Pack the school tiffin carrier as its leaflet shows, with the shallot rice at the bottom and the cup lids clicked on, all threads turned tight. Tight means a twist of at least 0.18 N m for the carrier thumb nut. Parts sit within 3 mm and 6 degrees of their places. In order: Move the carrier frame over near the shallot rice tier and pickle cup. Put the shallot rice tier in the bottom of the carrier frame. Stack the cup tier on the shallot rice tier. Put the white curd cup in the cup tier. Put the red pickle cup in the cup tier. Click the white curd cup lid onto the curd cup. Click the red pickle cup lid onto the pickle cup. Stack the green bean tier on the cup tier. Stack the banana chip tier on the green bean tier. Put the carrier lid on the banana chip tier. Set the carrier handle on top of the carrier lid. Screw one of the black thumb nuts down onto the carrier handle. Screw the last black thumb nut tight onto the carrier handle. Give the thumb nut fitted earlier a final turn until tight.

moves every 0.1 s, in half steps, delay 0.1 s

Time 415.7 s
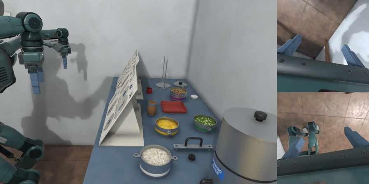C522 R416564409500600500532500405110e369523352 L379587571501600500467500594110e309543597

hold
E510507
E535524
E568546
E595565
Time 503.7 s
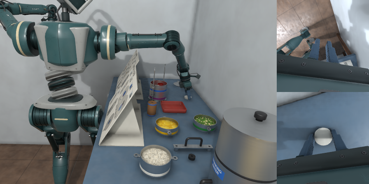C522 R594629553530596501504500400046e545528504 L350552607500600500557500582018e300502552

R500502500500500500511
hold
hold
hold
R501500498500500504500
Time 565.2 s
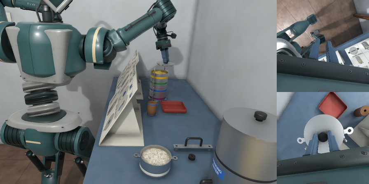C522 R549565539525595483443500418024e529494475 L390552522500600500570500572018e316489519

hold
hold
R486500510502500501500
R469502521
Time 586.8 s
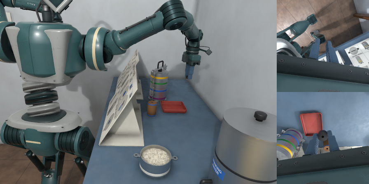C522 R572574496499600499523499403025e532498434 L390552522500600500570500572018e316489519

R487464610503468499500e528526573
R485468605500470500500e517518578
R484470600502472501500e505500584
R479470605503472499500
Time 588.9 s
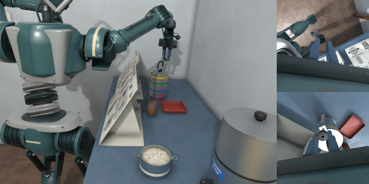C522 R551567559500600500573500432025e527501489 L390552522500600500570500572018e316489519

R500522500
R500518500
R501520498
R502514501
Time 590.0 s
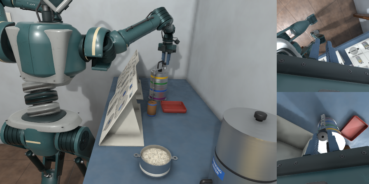C522 R551573559500600500573500432025e528502490 L390552522500600500570500572018e316489519

R500500500
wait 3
R502502501500548500504
R502504501498594499500
R503504499497612501500
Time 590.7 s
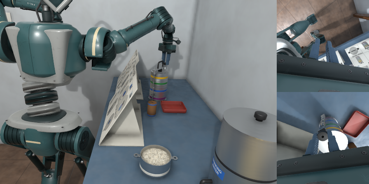C522 R551573559500600500555500416025e527502490 L390552522500600500570500572018e316489519

R503504499497616501500
R503504499498616499500
R503504499498616499500e494496504
R503504499497616501500e499502502
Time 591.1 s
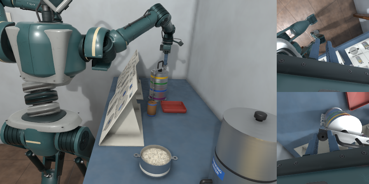C522 R551573559500600500463500407025e524499492 L390552522500600500570500572018e316489519

R503504499497616501500e501502503
R503504499497614501500e504504501
R503504499497614501500
R503504499497616501500e499502504
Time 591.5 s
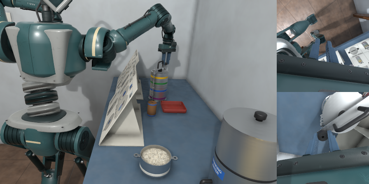C522 R551573559500600501410500457025e525499492 L390552522500600500570500572018e316489519

R501504498496616501500
R501504498497614501500e504504501
R501504498497616501500e504504499
R501504498497614501500e502504501
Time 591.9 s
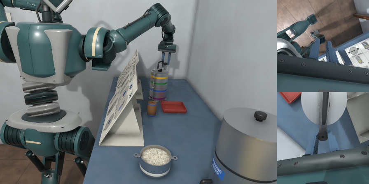C522 R551573559500600500414500551025e524499492 L390552522500600500570500572018e316489519

R501504498497614501500e502504501
R501504498497614501500e501502503
R501504498497616501500e499500502
R501504498497614501500e499500504
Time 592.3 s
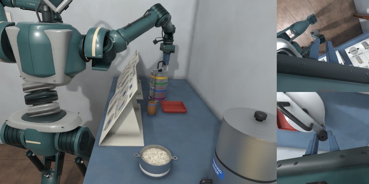C522 R551573559500600500471500596025e524499492 L390552522500600500570500572018e316489519

R501504498497614501500e501502503
R501504498497614501500e499500504
R501504498497616501500e501504503
R500504500497614501500e501504503
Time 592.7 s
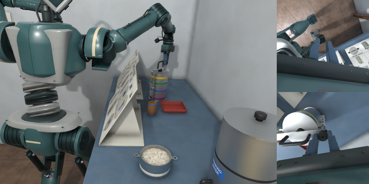C522 R551573559500600500563499578025e524499492 L390552522500600500570500572018e316489519

R500504500497614501500e501502504
R500504500497616501500
R500504500497608501500
R500504500497568501500
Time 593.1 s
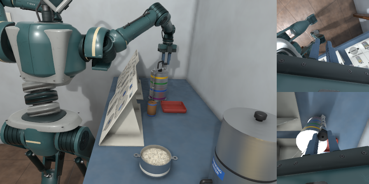C522 R551573559500600500600500505025e522497493 L390552522500600500570500572018e316489520

hold
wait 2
R500500500500500500500
hold
hold
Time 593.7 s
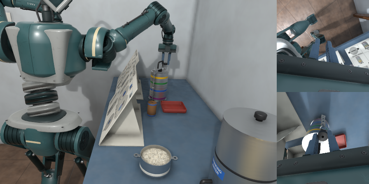C522 R551573559500600500600500494025e522497493 L390552522500600500570500572018e316489520

hold
R502502501500450500510
R502504501500400500509
R502504501502382501500
R500502500502382501500
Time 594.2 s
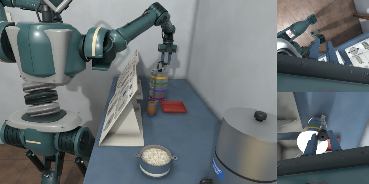C522 R551574559500600500591500541034e524499492 L390552522500600500570500572018e316489520

R498500499500382500500
R500500500503382499500
R499498502503382499500
R500498500502382501500e516518491
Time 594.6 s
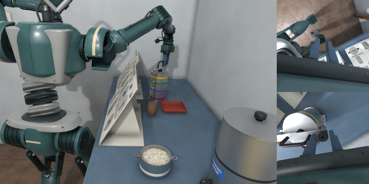C522 R551574559500600500527500596034e527502490 L390552522500600500570500572018e316489520

R500500500500382500500
R502502501503380499500
R499500502503382499500
R500500500502382501500
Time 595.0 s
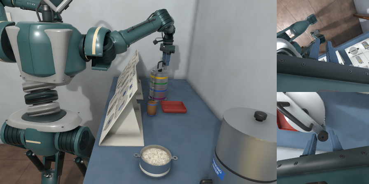C522 R551574559500600500442500581034e530505489 L390552522500600500570500572018e316488520

R500500500500382500500
R500500500502382501500e510518495
R500500500502382501500
R501500498503382499500
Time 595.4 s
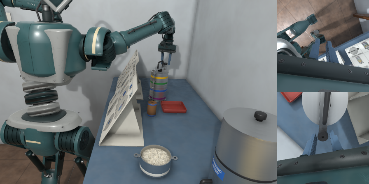C522 R551574559500600499402500518034e531507488 L390552522500600500570500572018e316488520

R500500500503384499500
R500500500502382501500
R500500500500382500500
R500500500501380498500
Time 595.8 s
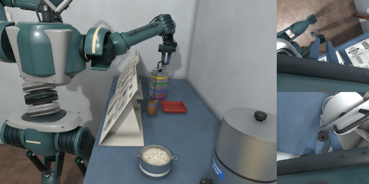C522 R551574559500600500423500436034e532509487 L390552522500600500570500572018e316489520

R499500502502380501500
R500500500502382501500
R500500500502382501500
R500500500502382501500
